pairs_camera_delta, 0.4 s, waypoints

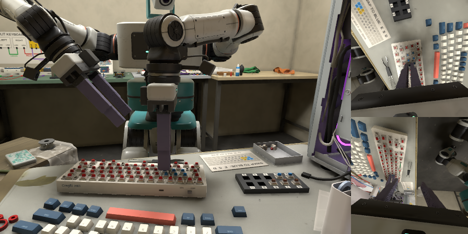R -127 -6 547, 64 73 23, -4 -27 96, 80. L -24 95 483, -1 98 19, -5 19 -98, 7. Base. Camera 270, 1 -96 -27

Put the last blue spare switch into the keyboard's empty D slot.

R: position x=+0 y=+0 z=+0 rotation rx=-0.2 ry=-0.2 rz=+0.3 | L: position x=+14 y=-38 z=+1 rotation rx=-0.2 ry=-0.5 rz=+0.4 grip=+40 | base forward=+0 left=+0 turn_left=+0.0
